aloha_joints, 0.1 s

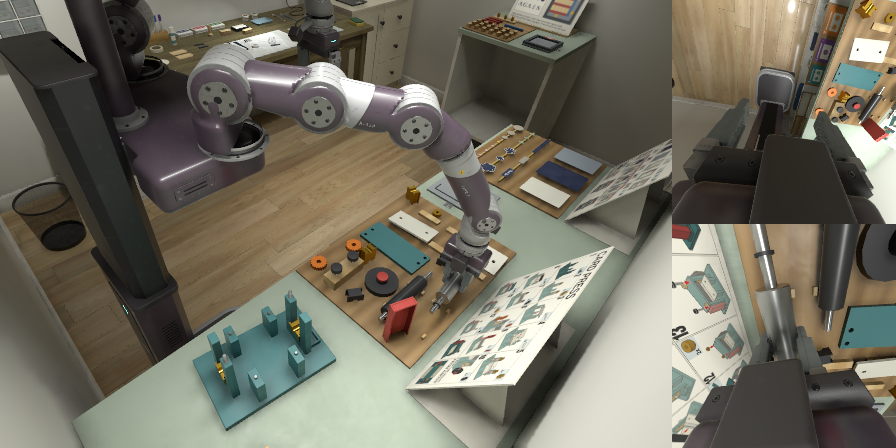R joints 48 94 -9 60 0 34 126, 399 -564 908, 0 0 -100, -11 99 0, 35. L joints -33 28 8 97 0 46 33, 413 -45 1231, 0 0 -100, 0 -100 0, 94. Torso joints 949. Base. Camera -274 -776 1679, 53 49 -69, 71 -70 5
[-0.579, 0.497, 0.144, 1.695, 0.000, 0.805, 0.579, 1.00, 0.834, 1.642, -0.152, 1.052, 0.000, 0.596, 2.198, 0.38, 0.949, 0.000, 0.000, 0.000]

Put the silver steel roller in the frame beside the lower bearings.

[-0.577, 0.492, 0.147, 1.702, 0.001, 0.799, 0.577, 1.00, 0.837, 1.434, -0.129, 1.251, 0.000, 0.586, 2.196, 0.27, 0.950, 0.000, 0.000, 0.000]
